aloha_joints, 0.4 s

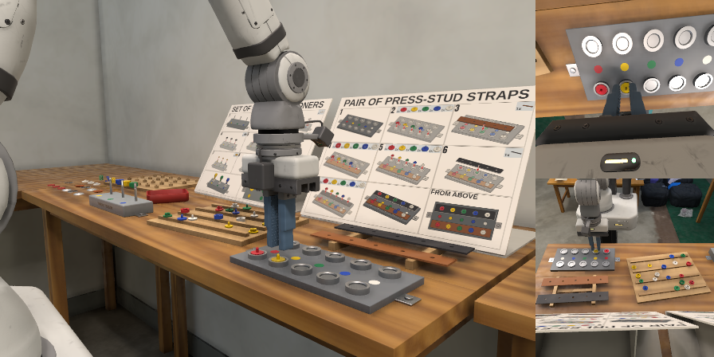R joints -5 16 128 0 36 2, 451 34 45, 0 0 -100, 6 -100 0, 14. Torso joints 400. Camera 65 -409 212, 63 77 -13, 77 -64 -2
[-0.090, 0.273, 2.240, -0.006, 0.629, 0.035, 0.12, 0.400]

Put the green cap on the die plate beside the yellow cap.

[-0.231, 0.298, 2.067, -0.005, 0.778, 0.174, 0.12, 0.400]
